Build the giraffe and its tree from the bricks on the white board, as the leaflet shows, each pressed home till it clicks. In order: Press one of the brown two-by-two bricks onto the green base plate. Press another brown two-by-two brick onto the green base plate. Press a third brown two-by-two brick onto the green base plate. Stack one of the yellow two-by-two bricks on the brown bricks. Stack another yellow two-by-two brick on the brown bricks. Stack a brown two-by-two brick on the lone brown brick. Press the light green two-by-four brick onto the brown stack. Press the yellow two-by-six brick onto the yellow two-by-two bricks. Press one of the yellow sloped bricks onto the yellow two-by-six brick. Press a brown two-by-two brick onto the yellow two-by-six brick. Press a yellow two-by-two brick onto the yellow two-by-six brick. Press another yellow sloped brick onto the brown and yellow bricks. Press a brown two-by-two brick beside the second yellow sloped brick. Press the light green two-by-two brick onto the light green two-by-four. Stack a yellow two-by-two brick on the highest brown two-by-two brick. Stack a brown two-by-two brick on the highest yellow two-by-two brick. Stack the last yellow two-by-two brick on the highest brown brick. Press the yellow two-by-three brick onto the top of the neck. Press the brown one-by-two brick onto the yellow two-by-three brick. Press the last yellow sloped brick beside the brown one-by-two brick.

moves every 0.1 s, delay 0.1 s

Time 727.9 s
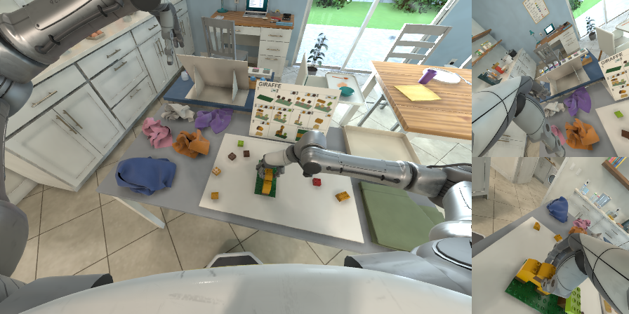C553 R536654340500600500402500520030t515527633i526574635m507574635r489547560e634587291 L456552388500600500506500400103t509510633i525388635m506387635r489387631e389538317

R497482501500501500500t499491500i500509500m500509500r500498505
R492477508500504500500t498491500i500507500m500507500
R483479517500507500500t499495500r500499506
R473486526500511500500t500499500r500499506
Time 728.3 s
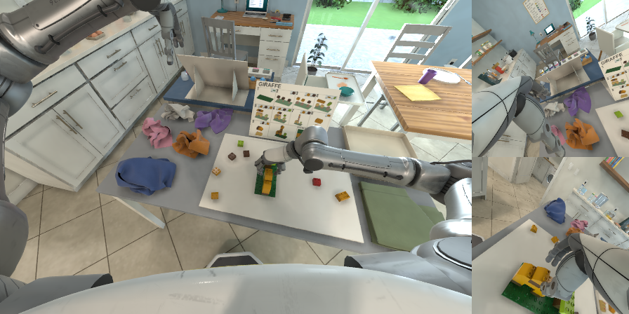C553 R535648342500600500402500522045t514520633i526581635m507581635r489545564e634586293 L456552388500600500506500400103t509510633i525388635m506387635r489387631e389538318

R464497535500515500500r500499505
R458509542500518500500r500499504
R454520547501519500500r500499502
R453527547502520499500t500501500
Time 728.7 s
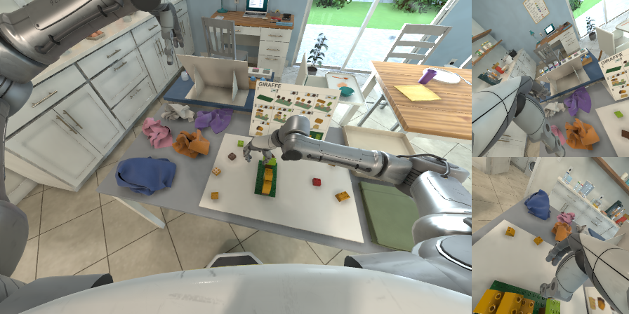C553 R521646356499600499409500542047t513519633i526582635m507582635r489544570e620595303 L456552388500600500506500400103t509510633i525388635m506387635r489387631e389538318

R455531544502519500500t500501500
R461531537502517500500t500501500
R469528530502513500500t500500501
R478523521502509500500
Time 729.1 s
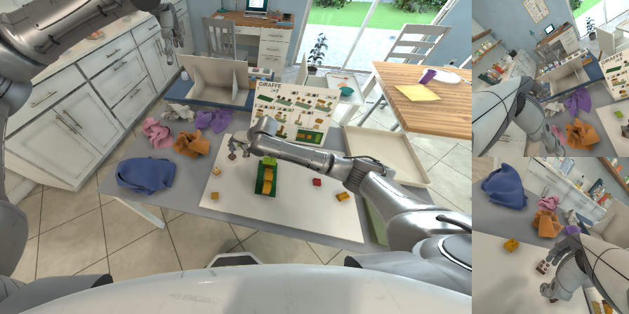C553 R505657373500600498422501562046t514519633i526582635m507582635r489543571e595608310 L456552388500600500506500400103t509510633i525388635m506387635r489387631e389538317

R488519512502506500500
R495513505
R499507501
hold
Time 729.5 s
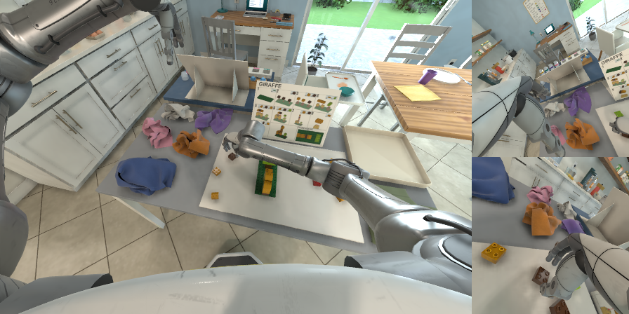C553 R496667382500600499430501571046t513519634i526582635m507582635r489543571e585613311 L456552388500600500506500400103t509510633i525388635m506387635r489387631e389538317

hold
R500500499
hold
hold
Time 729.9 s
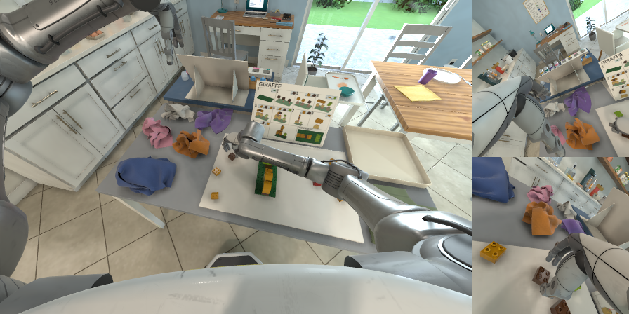C553 R496668382500600500430500571046t513519634i526582635m507582635r489543571e584613310 L456552388500600500506500400103t509510633i525388635m506387635r489387631e389538317

hold
hold
R501499499
R502499499
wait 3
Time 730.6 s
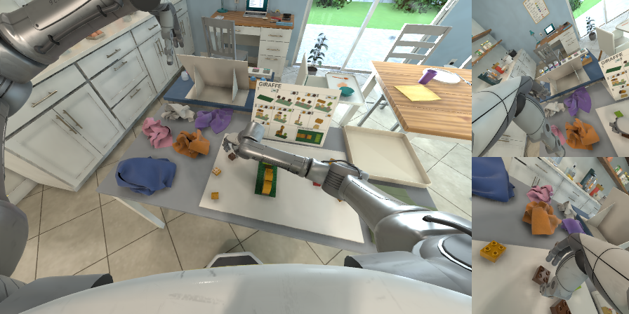C553 R497668382500600500430500571046t513519634i526582635m507582635r489543571e585613310 L456552388500600500506500400103t509510633i525388635m506387635r489387631e389538317

R500505499t501504500i500497500m500497500
R501512499t501507500i500493500m500494500
R501512498t502510500i500490500m500491500
R500508498t502510500i500490500m500490500
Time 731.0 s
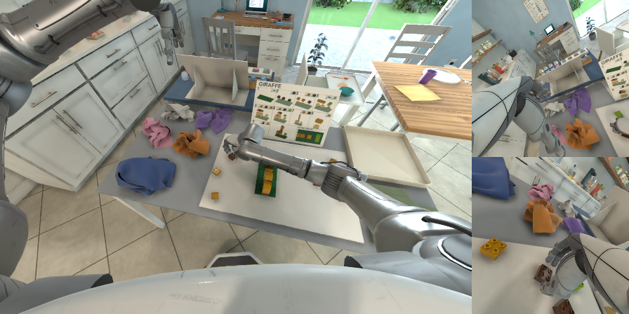C553 R497671382500600500430500571037t514524634i526577635m507578635r489543571e584614310 L456552388500600500506500400103t509510633i525388635m506387635r489387631e389538317

Rt500507498i500497499m500497499
Rt501518495i499493498m499494498r500500497
Rt503529489i498488496m499489495
Rt503530489i498485496m499487495r500500497
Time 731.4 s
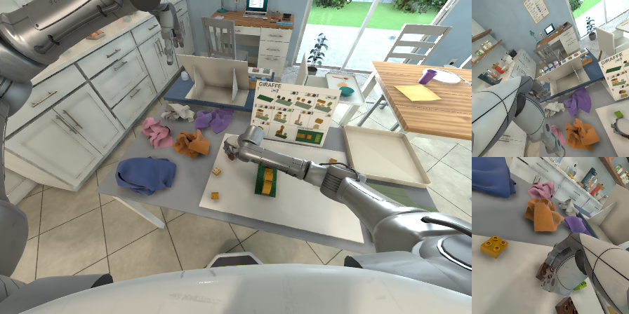C553 R497673382500600500430500571027t515530634i526573635m507573634r489543570e583615309 L456552388500600500506500400103t509510633i525388635m506387635r489387631e389538317

Rt503530490i498484496m500486495r500500497
R501497499t502529490i498484495r500500497
R502489498t502529489r500500497
R505480496500499500500t502529489r500501497
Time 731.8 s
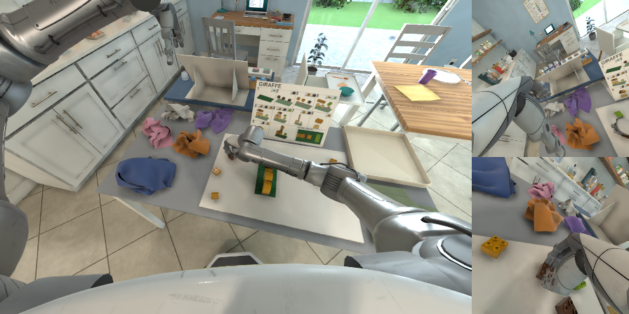C553 R497672382500600500430500571026t515531634i526573635m507573634r489543566e584615309 L456552388500600500506500400103t509510633i525388635m506387635r489387631e389538317

R515474488500494500500t502529489r500501497
R526471479500490500500t502529489r500501497
R537468470500486500500t502529489
R544466464499482500500t502529489r500501498
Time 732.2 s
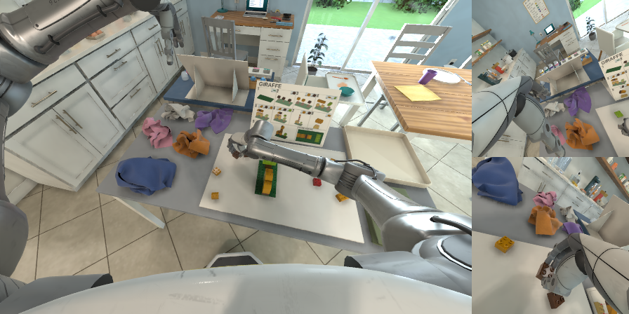C553 R504661376500600501423499564026t515531634i526572635m508573634r489544562e594611309 L456552388500600500506500400103t509510633i525388635m506387635r489387631e389538317

R548467461499480500500t502529489
R549470460499480500500t502529489r500502499
R546478463498481500500t502529489
R541486467498483500500t502529489
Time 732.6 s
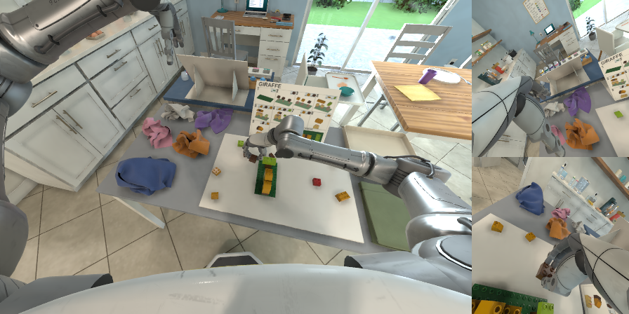C553 R524648360500600502408499540026t515531634i526572635m508573634r489546561e618597303 L456552388500600500506500400103t509510633i525388635m506387635r489387631e389538317

R534496472498486500500t502529489
R527503477498489500500t502529489e521476489
R517508485499493500500t502529489e511487494
R508510493499496499500t502529489e502498498
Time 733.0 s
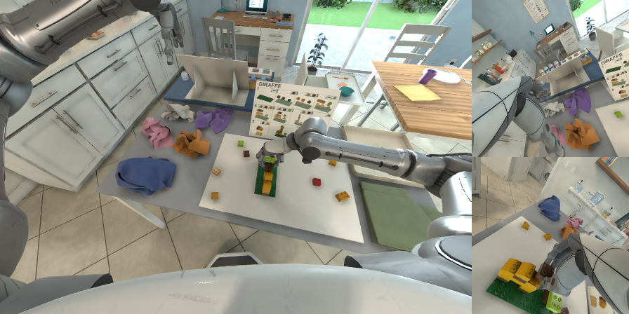C553 R537647349499600501402499522026t515531634i526572635m508573634r489547561e632584296 L456552388500600500506500400103t509510633i525388635m506387635r489387631e389538318

R502508497t502529489
R499504499t502529489
Rt502529489
Rt502529489
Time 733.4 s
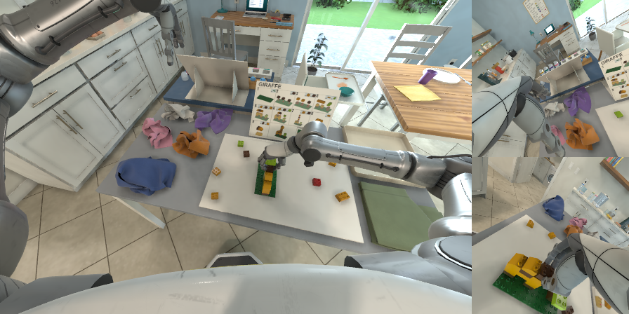C553 R538651348500600500402500520026t515531634i526572635m508573634r489547561e633584294 L456552388500600500506500400103t509510633i525388635m506387635r489387631e389538317

Rt502529489
Rt502529489
Rt502529489
Rt502529489
Rt501529489
Rt501529489
R499499499t501529489
R498499499t501529489
Rt501529489
Rt501529489
Rt501529489
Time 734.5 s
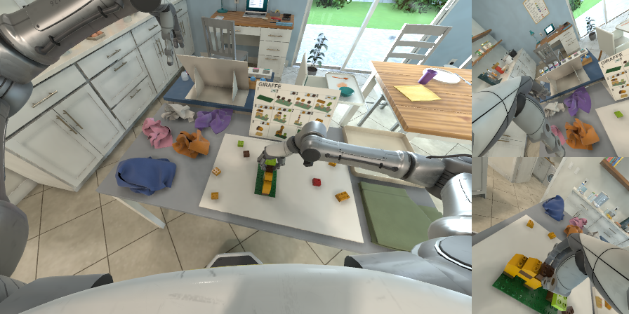C553 R538651348500600500402500520026t515531634i526572635m508573634r489547561e633584295 L456552388500600500506500400103t509510633i525388635m506387635r489387631e389538317

Rt501529489
R500499498t501529489
R500499497500501501500t501529489
R500499497t501529489
Rt501529489
R499501499t501529489
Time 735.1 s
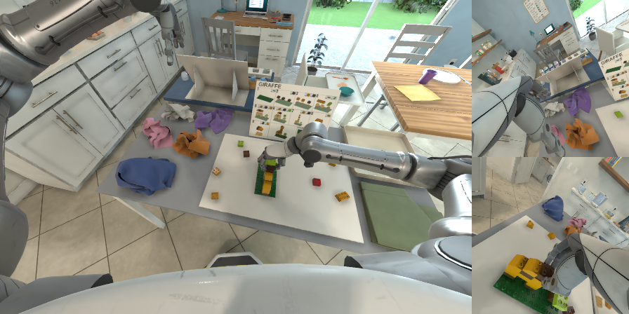C553 R538651347499600500402499521026t515531634i526572635m508573634r489547561e633585294 L456552388500600500506500400103t509510633i525388635m506387635r489387631e389538317

R498503499t501528489
R499504499t501528489
R500505498t501529490
R500507498t501529490i498486496
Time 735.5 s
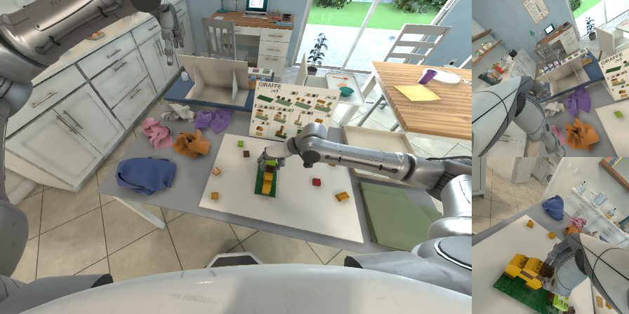C553 R538652348499600500402499521026t515530633i526572635m508572634r489547561e633585294 L456552388500600500506500400103t509510633i525388635m506387635r489387631e389538318

R500508498t501529490
R501508498t501529490
Rt501529489
Rt501529490
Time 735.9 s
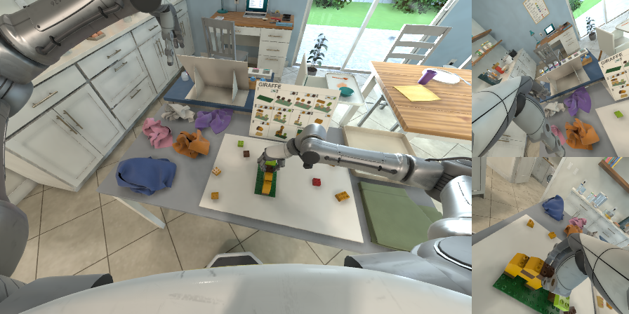C553 R538653348499600500402499521025t515530633i526572635m507572634r489547561e633586294 L456552388500600500506500400103t509510633i525388635m506387635r489387631e389538318

Rt501529490
Rt501529490
R500505498t500515496i499493498m499493498
R500504498t500500499i500499500m500499500
R500502498t500499500i500501500m500501500
R500500499
R499498499t500500501i500501500m500501500
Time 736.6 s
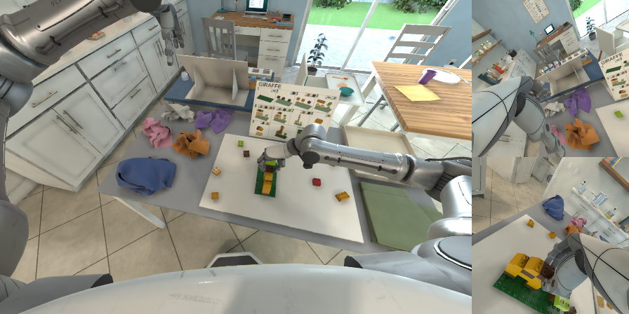C553 R538653348499600500402499521029t515528633i526573635m507574634r489547561e633586294 L456552388500600500506500400103t509510633i525388635m506387635r489387631e389538318

R499497498t500499500i500501500m500501500
R499492499t499496500i500505500m500505500
R498485501t499491499i500508500m500508500r500498505
R495482508t499493500r500497507
